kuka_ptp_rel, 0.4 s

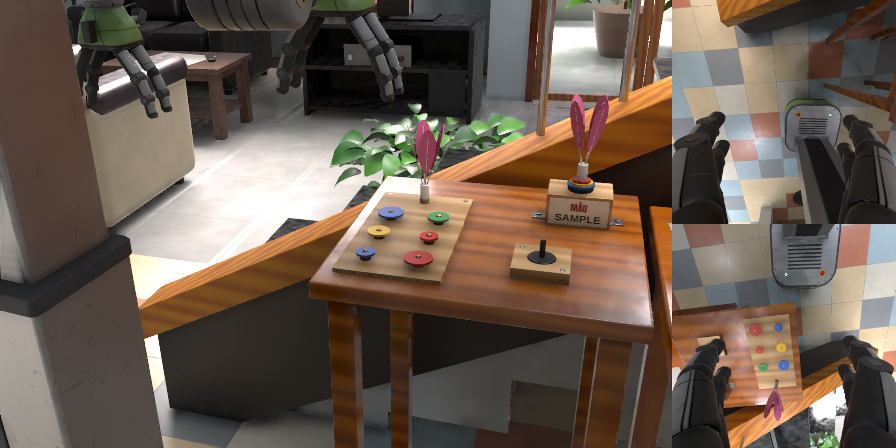R joints -10 -56 92 77 120 148 40, 360 -146 276, 0 0 -100, 0 100 0, 126, tips 18 -74 147, 18 74 147, -18 74 147, -18 -74 147. L joints 9 -36 65 83 58 -146 139, 388 249 214, 0 0 -100, 0 -100 0, 126, tips 18 74 147, 18 -74 147, -18 -74 147, -18 74 147. Torso joints 827. Base. Camera -485 -525 498, 83 38 -42, 40 -91 -4

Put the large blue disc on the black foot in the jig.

R: PTP_REL {A1 0.61, A2 9.99, A3 -7.50, A4 -4.62, A5 3.31, A6 -4.31, A7 3.27}
R: GRIP(110.9)
R: SET_thumb({thumb_x 0.0, thumb_y 12.3, thumb_z 0.0})
R: SET_index({index_x 0.0, index_y -12.3, index_z 0.0})
R: SET_middle({middle_x 0.0, middle_y -12.3, middle_z 0.0})
R: SET_ring({ring_x 0.0, ring_y 12.3, ring_z 0.0})
L: PTP_REL {A1 0.17, A2 0.31, A3 -0.12, A4 -0.27, A5 0.03, A6 0.03, A7 -0.17}
